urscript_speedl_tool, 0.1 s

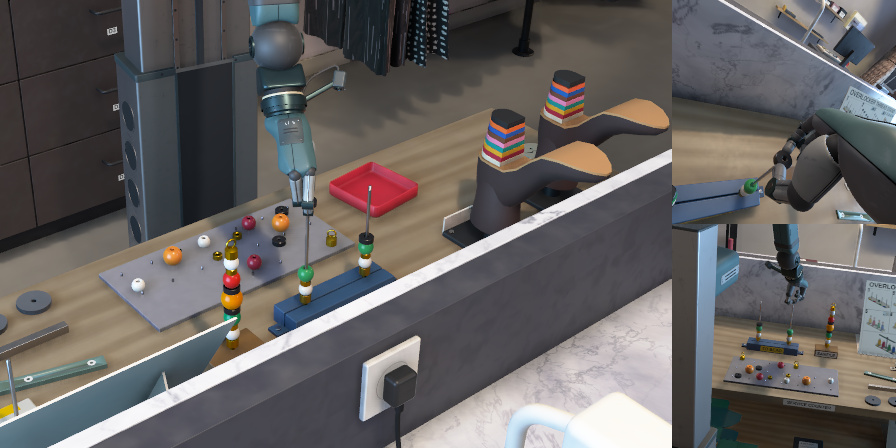R -7 854 1370, 15 99 1, 6 0 -100, 9, tips 18 30 106, 18 63 108, 6 45 63. Base. Camera 1048, 2 54 84, 100 -4 0

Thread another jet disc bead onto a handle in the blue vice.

speedl(in_tool([-0.011, -0.005, 0.044, 0.00, 0.00, 0.00]), a=5)
rq_move(255)
set_thumb([0.000, 0.000, 0.000])
set_index([0.000, 0.000, 0.000])
set_middle([0.000, 0.000, 0.000])
set_base([0.000, 0.000, 0.00])
